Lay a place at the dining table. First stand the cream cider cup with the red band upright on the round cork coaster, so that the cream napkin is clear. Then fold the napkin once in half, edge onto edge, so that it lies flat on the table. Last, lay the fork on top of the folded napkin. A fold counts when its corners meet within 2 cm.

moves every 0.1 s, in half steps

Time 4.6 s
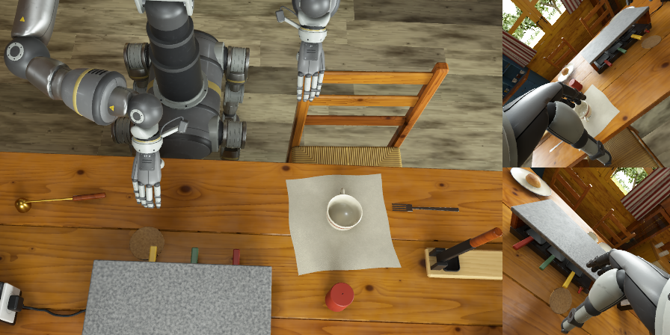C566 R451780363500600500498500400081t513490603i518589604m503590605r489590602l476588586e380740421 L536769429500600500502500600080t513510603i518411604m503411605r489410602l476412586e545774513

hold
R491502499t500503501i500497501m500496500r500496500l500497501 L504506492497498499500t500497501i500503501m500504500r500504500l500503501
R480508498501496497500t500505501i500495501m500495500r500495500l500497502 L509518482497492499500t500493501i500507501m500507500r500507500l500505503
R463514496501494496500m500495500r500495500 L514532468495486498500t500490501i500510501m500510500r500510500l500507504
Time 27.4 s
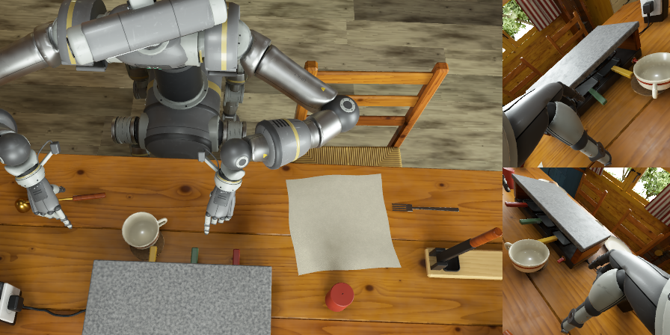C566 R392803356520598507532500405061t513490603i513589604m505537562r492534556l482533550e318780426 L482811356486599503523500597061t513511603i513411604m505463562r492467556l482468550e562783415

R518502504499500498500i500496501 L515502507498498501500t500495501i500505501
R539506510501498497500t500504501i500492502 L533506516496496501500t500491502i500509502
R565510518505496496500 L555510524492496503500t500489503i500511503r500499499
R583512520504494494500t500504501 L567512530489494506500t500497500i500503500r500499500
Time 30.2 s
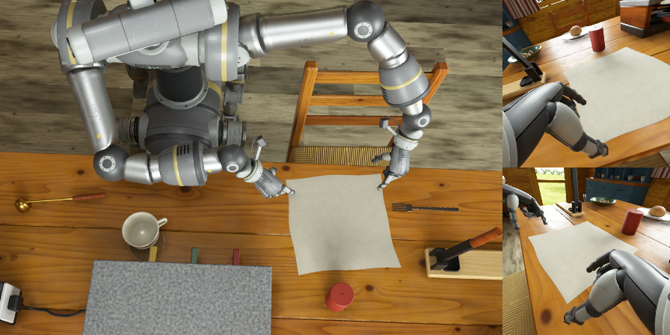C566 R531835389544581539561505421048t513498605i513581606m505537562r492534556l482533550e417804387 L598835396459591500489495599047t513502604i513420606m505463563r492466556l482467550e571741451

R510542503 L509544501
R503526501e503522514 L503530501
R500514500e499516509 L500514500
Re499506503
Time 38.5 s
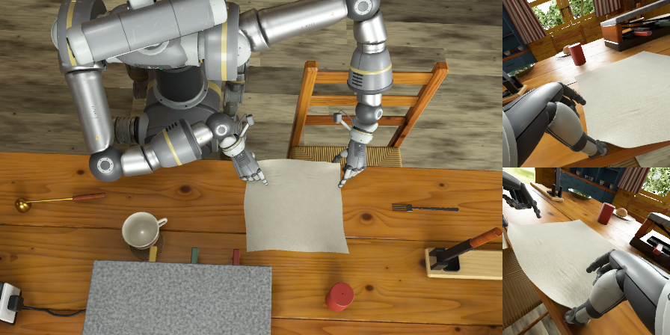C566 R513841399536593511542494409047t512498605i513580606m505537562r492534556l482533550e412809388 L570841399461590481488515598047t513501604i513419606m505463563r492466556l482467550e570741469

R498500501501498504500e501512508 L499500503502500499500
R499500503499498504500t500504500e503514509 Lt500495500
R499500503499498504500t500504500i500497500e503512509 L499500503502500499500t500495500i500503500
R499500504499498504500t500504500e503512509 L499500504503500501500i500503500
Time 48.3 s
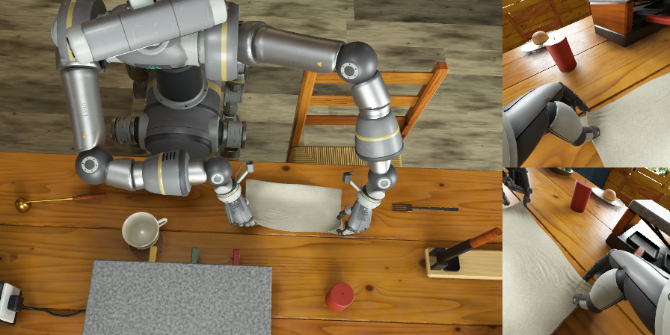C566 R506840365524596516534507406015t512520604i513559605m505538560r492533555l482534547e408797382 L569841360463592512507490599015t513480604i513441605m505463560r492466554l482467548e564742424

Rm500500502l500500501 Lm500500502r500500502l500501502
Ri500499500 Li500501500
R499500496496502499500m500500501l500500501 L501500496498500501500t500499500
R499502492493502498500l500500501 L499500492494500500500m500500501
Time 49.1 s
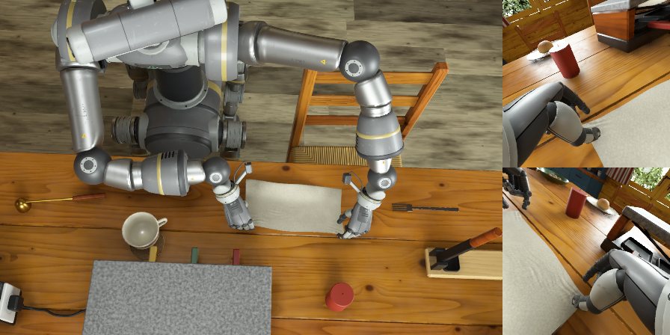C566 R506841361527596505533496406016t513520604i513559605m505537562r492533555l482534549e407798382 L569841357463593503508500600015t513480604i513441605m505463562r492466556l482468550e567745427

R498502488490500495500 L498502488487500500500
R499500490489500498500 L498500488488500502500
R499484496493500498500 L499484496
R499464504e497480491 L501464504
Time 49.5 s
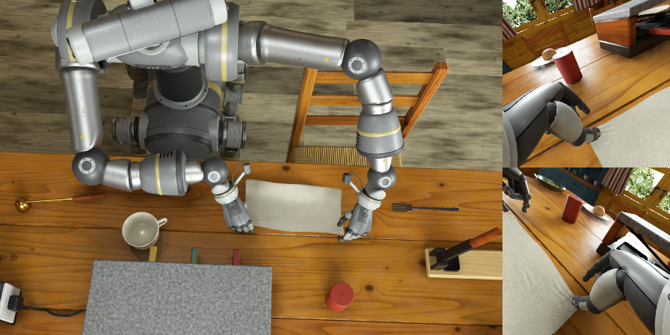C566 R506838360529596500533490406016t513520604i513559605m505537562r492533555l482534549e405799382 L569839355462592497508506599015t513480604i513441605m505463562r492466556l482468550e569748431

R489442512501500502500e491464486 L510444509499500498500
R474428517502498506500e482458483 L525438512500500494500
R446440529502498512500e463462485 L551456519501498491500
R421462540503498516500e447470487 L574482525502498487500
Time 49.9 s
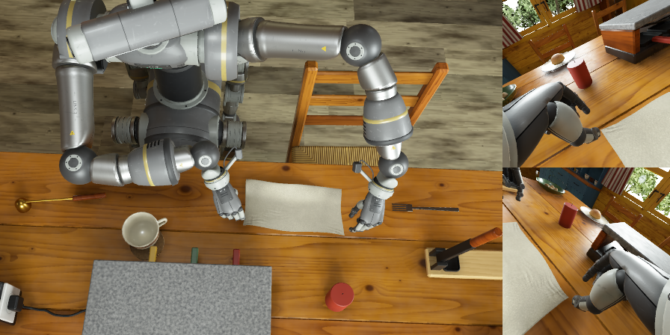C566 R497825365523597501534493406016t513520604i513559605m505537562r492533555l482534549e401790379 L577828359467594497507506600015t513480604i513441605m505463562r492466556l482468550e567738433

R411472543505498520500e439474489 L584496528503498484500
R408472546505496520500e440472493 L586498528503498484500
R408472546506496519500e442470497 L586496528503498484500
R408472546507498521500e445470500 L584498530503496484500
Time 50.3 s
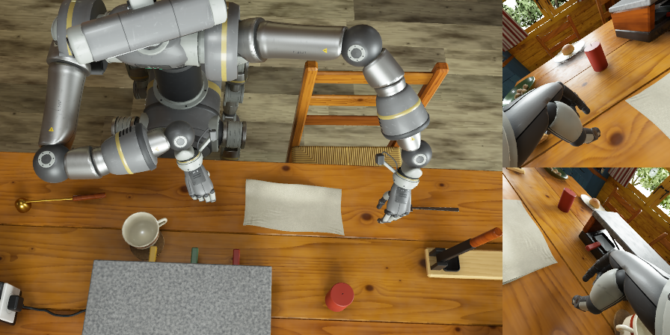C566 R476819375509599505537501407016t513520604i513559605m505537562r492533555l482534549e387784377 L596827365478598498506503600015t513480604i513441605m505463562r492466556l482468550e567740434

R414474544505498520500e449472500 L579500528501496485500
R423478539504496518500e454474503 L572498524502498487500
R440484529505498513500e465480503 L555498517502500489500
R460488520503500509500 L536498511502500493500
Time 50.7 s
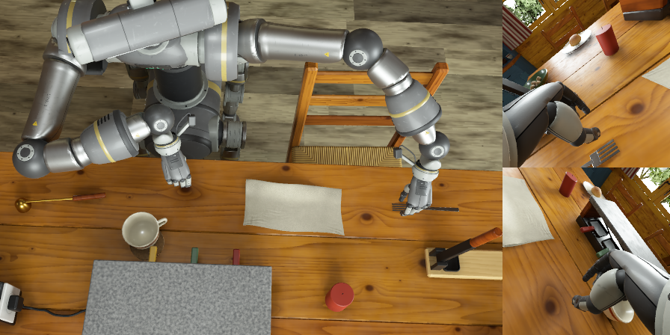C566 R461815383498600508538508408016t513520604i513559605m505537562r492533555l482534549e377779378 L611827369488599499505501600015t513480604i513441605m505463562r492466556l482468550e569743435

R480494511 L519500506
L507500502499498498500
hold
hold
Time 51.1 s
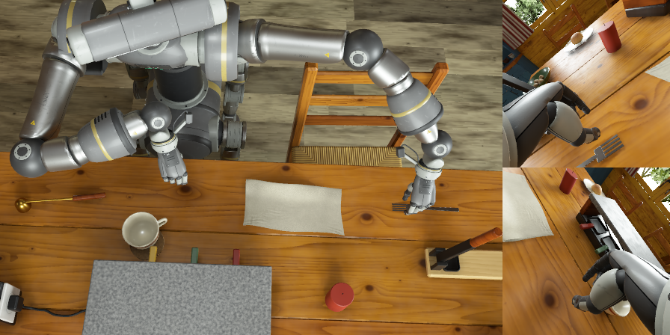C566 R459814384497600508538509408016t513520604i513559605m505537562r492533555l482534549e376778378 L612827370489599499504502600015t513480604i513441605m505463562r492466556l482468550e569744435

hold
Lt500503501i500497501
Lt500511502i499487502
Lt500522501i500478501
Lt500526498i500477498
Lt500520497i500483497
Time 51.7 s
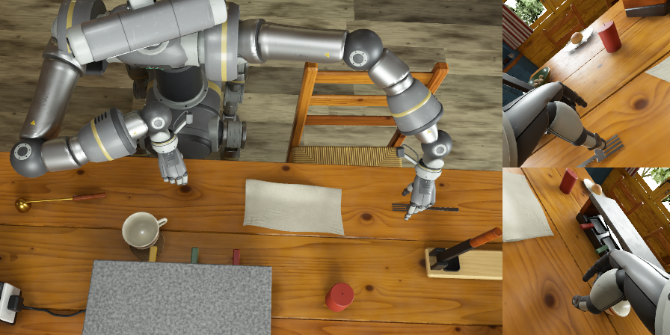C566 R459814384497600508538509408016t513520604i513559605m505537562r492533555l482534549e376778378 L612827370489599499504502600045t512499606i513420606m505463562r492466556l482468550e569744435

hold
Li500496499
hold
hold
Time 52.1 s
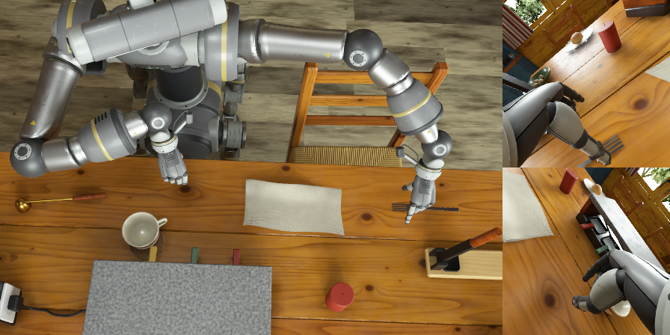C566 R459814384497600508538509408016t513520604i513559605m505537562r492533555l482534549e376778378 L612827370489599499504502600060t512510603i512412604m505463562r492466556l482468550e569744435

L510508503t500493501i500504501
L519516506501500497500t500490498i500508500
L523520507501500496500t500488493i500511496
L523516507500500494500t500489488i500510491
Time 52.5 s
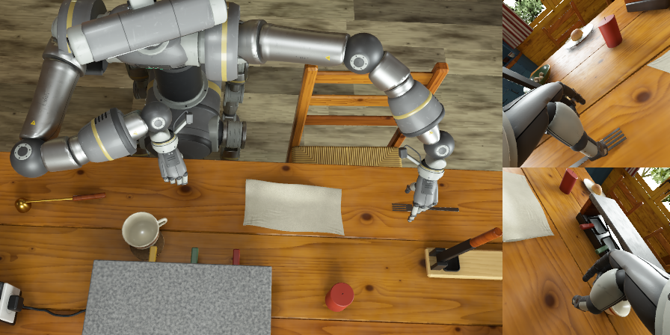C566 R460814384497600508538509408016t513520604i513559605m505537562r492533555l482534549e376778378 L616830371490600499504501600045t513500602i513420604m505463562r492466556l482468550e570748435

L524516509t500490488i500510488
L523518507501500496500t501490493i501509491
L523520507501498496500t501489497i501509495
L523518507501498496500t501490499i501510498
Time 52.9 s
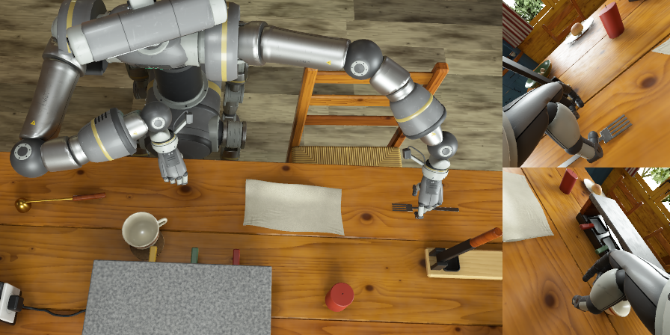C566 R459814384497600508538509408016t513520604i513559605m505537562r492533555l482534549e376778378 L621834373494600500504501600026t513487591i513433592m505463562r492466556l482468550e571753434

L523516507501500496500t500495499i500505499
L524518509501500496500i500505500
L525518506501500496500t500501500i500503500
L523518507501500496500t500501500
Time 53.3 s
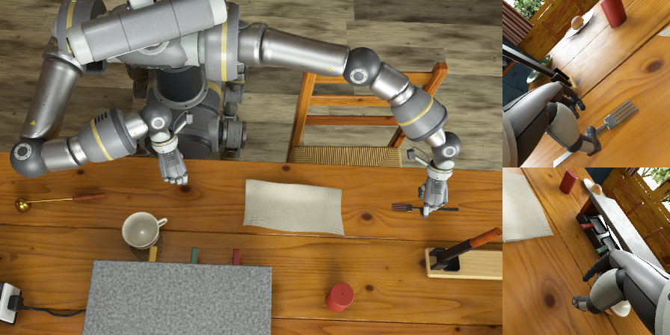C566 R459814384497600508538509408016t513520604i513559605m505537562r492533555l482534549e376778378 L627837374497600500503500600018t514482590i514440592m505463562r492466556l482468550e572760433

L522518507501498496500t500498500i500502500
L521514506499498496500t500499499i500502499
L511508502t501495499i501505499m500500499r500500498l501499499
Lt501498500i500500501m500501500r500499500l501500501
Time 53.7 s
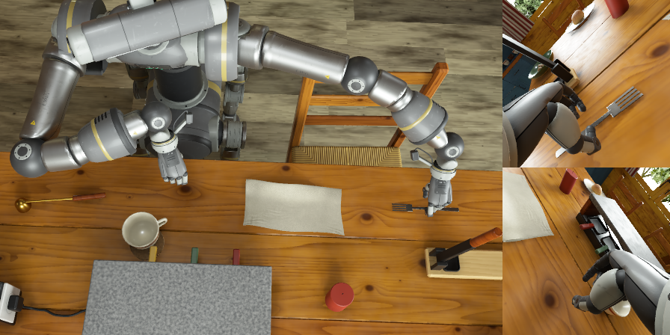C566 R459814384497600508538509408016t513520604i513559605m505537562r492533555l482534549e376778378 L631841376499600500503500600015t514480590i514443591m505463562r492466555l482468549e571766431

Lt500498500i500502500r500500499l501500500
Lt500500501i500498501m500500501r500500501l500500501
hold
Lt500501500i500498500
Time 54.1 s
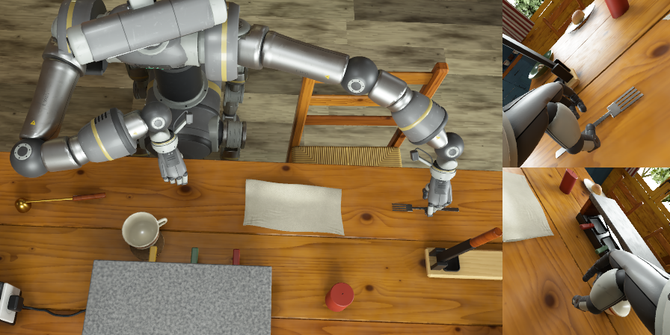C566 R459814384497600508538509408016t513520604i513559605m505537562r492533555l482534549e376778378 L631840375500600500503500600013t514479591i515443592m505464562r492466555l482467550e571766431

L500502500
L500512500
L500524500
L500526500
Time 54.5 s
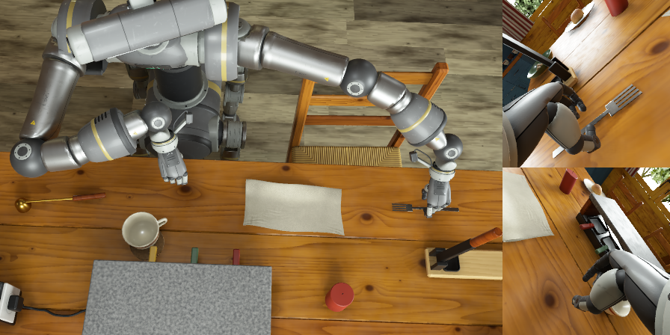C566 R459814384497600508538509408016t513520604i513559605m505537562r492533555l482534549e376778378 L631843375500600500503500600014t514479590i514442591m505463563r492466556l482467550e571768430

L500524500
L498520501
L498516501
L500508500
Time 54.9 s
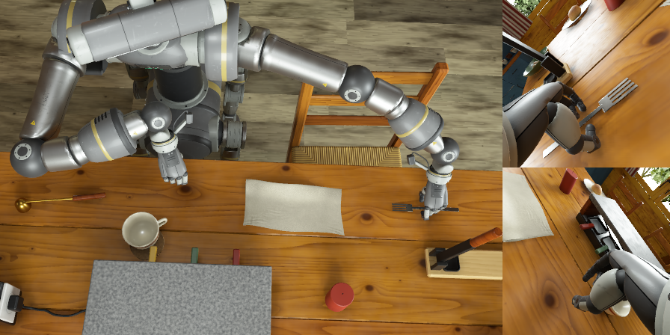C566 R459814384497600508538509408016t513520604i513559605m505537562r492533555l482534549e376778378 L630848375500600500503500600014t514479590i514442591m505463563r492466556l482467550e571772429

hold
hold
Lt500499500i500502500
Lt500495500i500505500
hold
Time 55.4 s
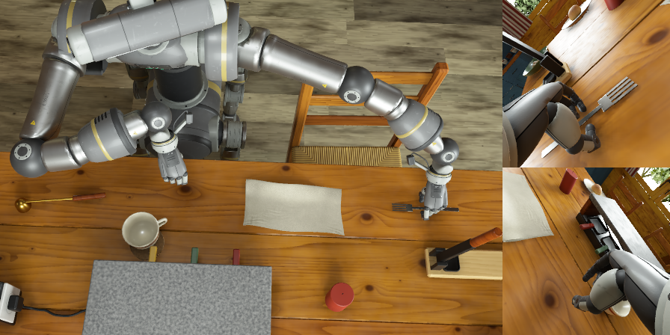C566 R459814384497600508538509408016t513520604i513559605m505537562r492533555l482534549e376778378 L630848376500600500503500600012t514478590i514444592m505463563r492466556l482467550e570772429

Li500505500
Li501505500
Lt500499500i500505500
Lt500498500i500505500
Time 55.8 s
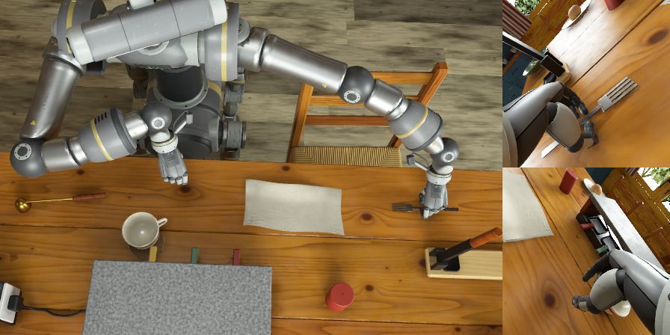C566 R459814384497600508538509408016t513520604i513559605m505537562r492533555l482534549e376778378 L630848376500600500503500600005t514474590i515450592m505463563r492466556l482467550e570772429

Lt500497500i500505500
Li501505500
Lt501497500i501505500
Lt500496500
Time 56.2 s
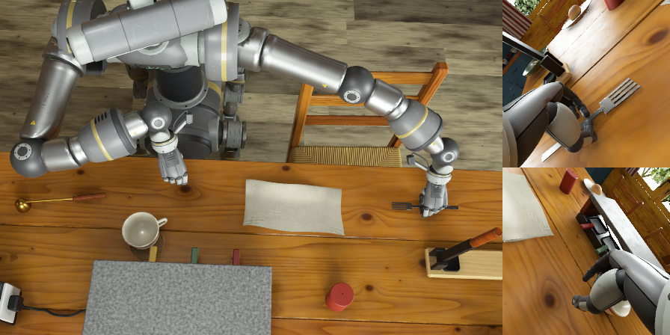C566 R459814384497600508538509408016t513520604i513559605m505537562r492533555l482534549e376778378 L630848376500600500503500600000t514471590i516455592m505463563r492466556l482467550e570772429

Lt500498500i500501500
Lt500498498i500503498m500500499r500500499l500500499
L500502500t501496497i501505496m500500497r500500497l500500498
Li501505497
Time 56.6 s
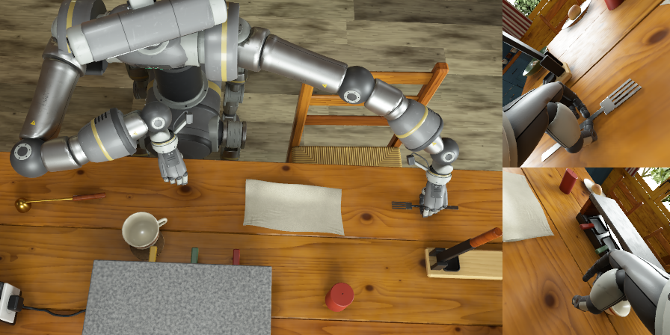C566 R459814384497600508538509408016t513520604i513559605m505537562r492533555l482534549e376778378 L630848376500600500503500600000t514472590i516456592m505463561r492466554l482467549e571772429

Lt501495498m500500497l501500498
Lm500500497r500500498l501499498
L500502500r500500498
Lm500500497r500500498l500500498
hold
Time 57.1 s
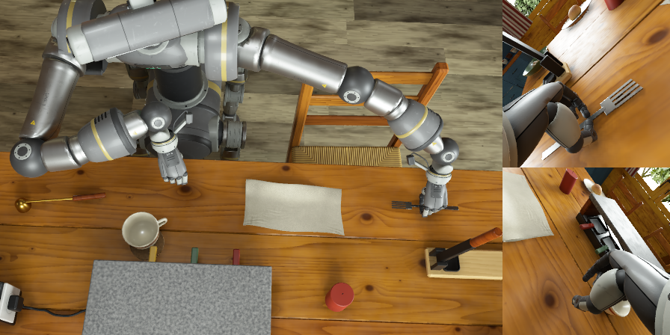C566 R459814384497600508538509408016t513520604i513559605m505537562r492533555l482534549e376778378 L630848376500600500503500600000t514472590i516456592m505463557r492466551l482467546e570772429

Lm500500497r500500498l500500498
hold
hold
L500492500
L500484500m500499500r500499499l500499499
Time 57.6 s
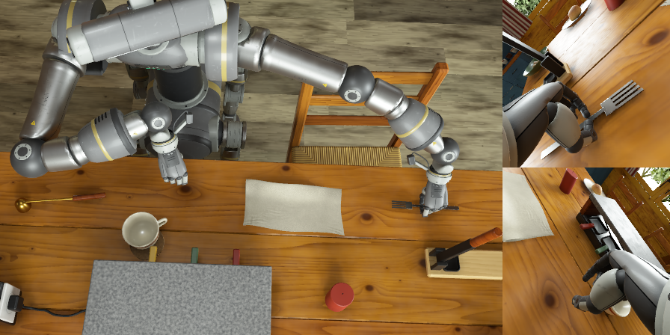C566 R460814384497600508538509408016t513520604i513559605m505537562r492533555l482534549e376778378 L630847375500600500503500600000t514472591i516456592m505463554r492466549l482466544e571771429

L500480500
L500480500
L500478500
L500474500
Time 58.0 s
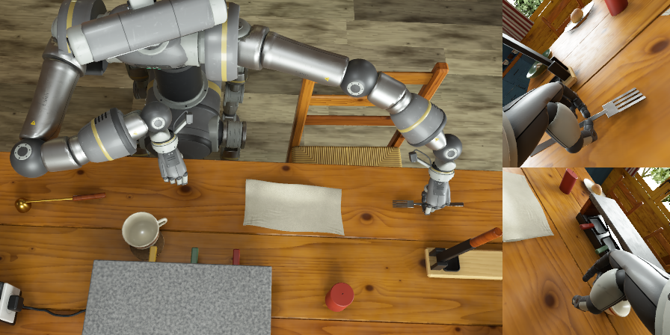C566 R459814384497600508538509408016t513520604i513559605m505537562r492533555l482534549e376778378 L630842376500600500503500600000t514471591i516456592m505462554r492465549l482466544e571767431

L500468500
L500468500
L498480501502500499500
hold
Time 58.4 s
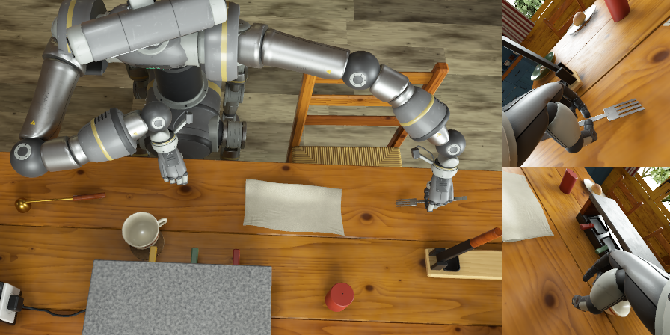C566 R459814384497600508538509408016t513520604i513559605m505537562r492533555l482534549e376778378 L630837376500600500503500600000t514471591i516456592m505462554r492465549l482466544e572762433

hold
hold
L500492500499500504500
L499484498499500511500
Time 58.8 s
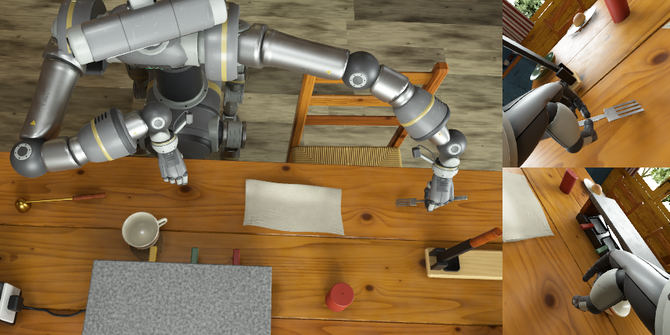C566 R459814384497600508538509408016t513520604i513559605m505537562r492533555l482534549e376778378 L630836376497600500502500600000t514471591i516456592m505462554r492465549l482466544e572762433

L497480499500500517500
L491476499501500521500
L475472500501500523500
L460470499501500523500
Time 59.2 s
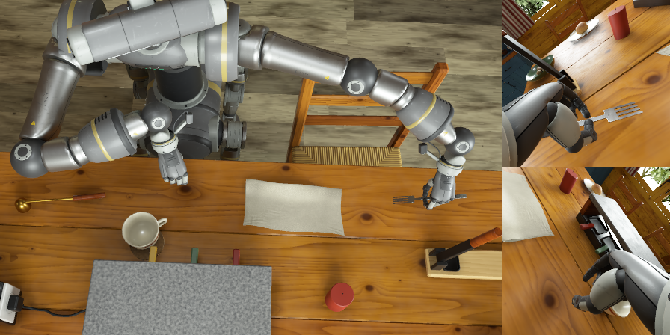C566 R459814384497600508538509408016t513520604i513559605m505537562r492533555l482534549e376778378 L626830375482598501503499600000t514471591i516456592m505462554r492465549l482466544e571765430

L455480498500500517500
L458494500501502508500e500450519
L460498499501502504500e497448510
Re498498501 L460496499499500504500e494452508
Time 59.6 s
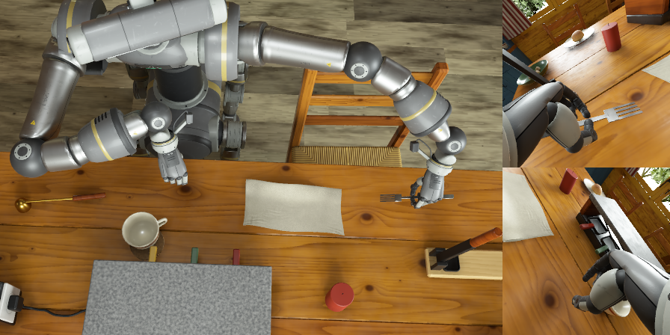C566 R459814384497600508538509408016t513520604i513559605m505537562r492533555l482534549e376778378 L616828375475597501503500600000t514471591i516456592m505462554r492465549l482466544e571755434

L445496500500500506500
L425498498501502508500
L415496498501502508500
L413496498501500510500
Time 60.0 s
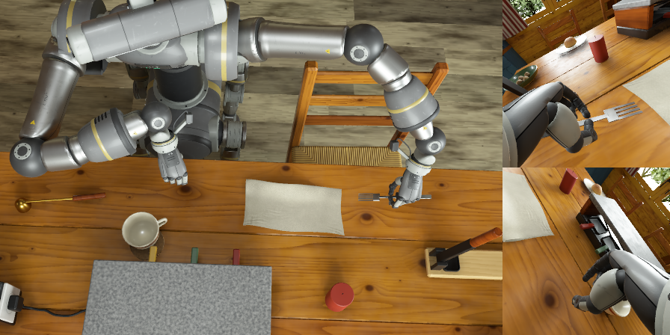C566 R459814384497600508538509408016t513520604i513559605m505537562r492533555l482534549e376778378 L599828375470595502504499600000t514471591i516456592m505462554r492465549l482466544e569742437

R500500500 L411498499501502508500
L410500497499502504500
L412500496
L412502496501502502500
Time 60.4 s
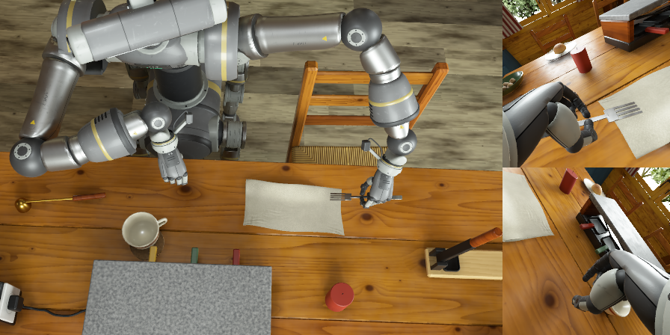C566 R459814384497600508538509408016t513520604i513559605m505537562r492533555l482534549e376778378 L580828374467594502505500600000t514471591i516456592m505462554r492465549l482466544e566733440

L410506497
L410506495
L411504494500502500500
L412504496
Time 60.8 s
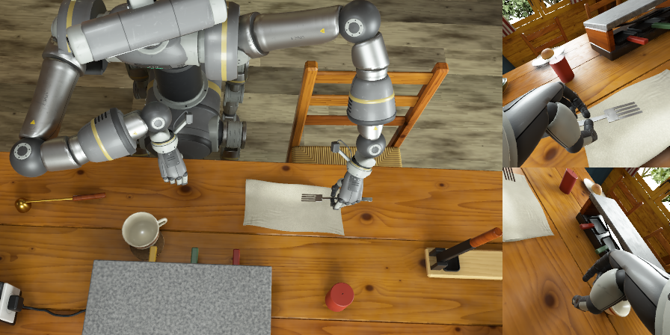C566 R459814384497600508538509408016t513520604i513559605m505537562r492533555l482534549e376778378 L560829373467594503506499600000t514471591i516456592m505462554r492465549l482466544e564728442

L413506498
L412508496501502502500
L421514498
L434520499
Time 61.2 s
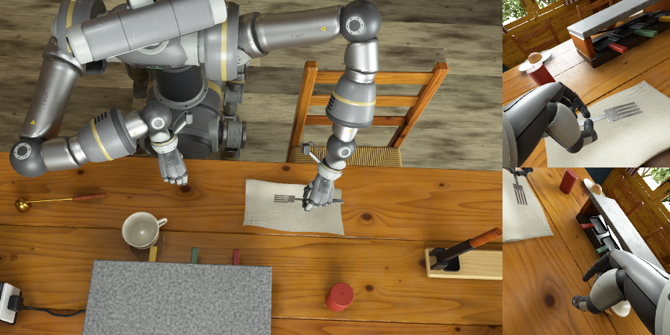C566 R459814384497600508538509408016t513520604i513559605m505537562r492533555l482534549e376778378 L542831373466594503507499600000t514471591i516456592m505462554r492465549l482466544e565730443

L453518499498500501500
L468514500
L483508500
L494504500
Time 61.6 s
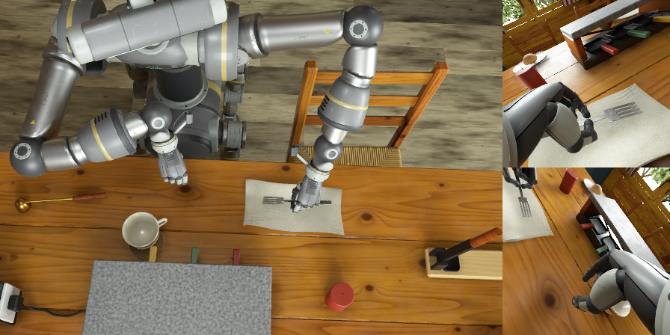C566 R459814384497600508538509408016t513520604i513559605m505537562r492533555l482534549e376778378 L536834373466594503507500600000t514471591i516456592m505462554r492465549l482466544e568735444

hold
hold
L502516495
L503532490
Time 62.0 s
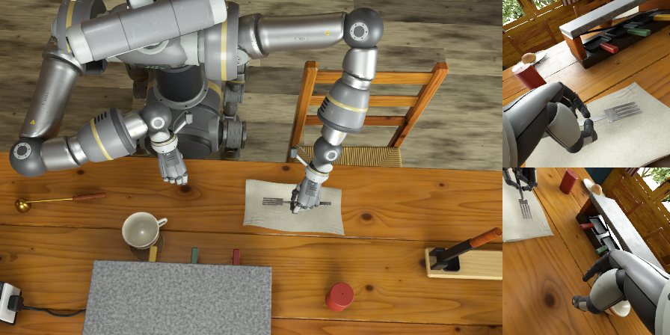C566 R459814384497600508538508408016t513520604i513559605m505537562r492533555l482534549e376778378 L536837372466594503507500600000t514471591i516456592m505462554r492465549l482466544e568736443

L502540489
L503538490
L503530497
L500522500
